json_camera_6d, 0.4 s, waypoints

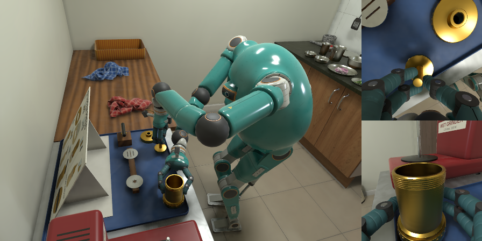R -25 239 821, -9 70 -70, -99 -11 2, 57, tips 0 -39 145, 12 35 146, -12 35 146. L -83 82 1006, -5 80 60, 37 -54 76, 1, tips 0 9 145, 12 -14 147, -12 -6 146. Camera 737, 7 -80 -59
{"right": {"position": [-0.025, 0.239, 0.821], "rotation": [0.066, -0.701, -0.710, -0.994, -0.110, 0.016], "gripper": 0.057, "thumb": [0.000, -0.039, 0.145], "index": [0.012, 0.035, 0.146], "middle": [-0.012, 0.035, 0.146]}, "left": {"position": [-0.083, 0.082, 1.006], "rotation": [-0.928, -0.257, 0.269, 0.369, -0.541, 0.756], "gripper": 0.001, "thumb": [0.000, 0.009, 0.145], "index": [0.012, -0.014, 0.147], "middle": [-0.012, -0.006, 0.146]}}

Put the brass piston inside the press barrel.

{"right": {"position": [-0.024, 0.239, 0.822], "rotation": [0.073, -0.691, -0.719, -0.994, -0.110, 0.004], "gripper": 0.042, "thumb": [0.000, -0.013, 0.139], "index": [0.012, 0.012, 0.141], "middle": [-0.012, 0.013, 0.141]}, "left": {"position": [-0.076, 0.012, 0.950], "rotation": [-0.928, -0.258, 0.269, 0.369, -0.541, 0.755], "gripper": 0.000, "thumb": [0.000, 0.000, 0.142], "index": [0.012, -0.002, 0.143], "middle": [-0.012, -0.002, 0.145]}}
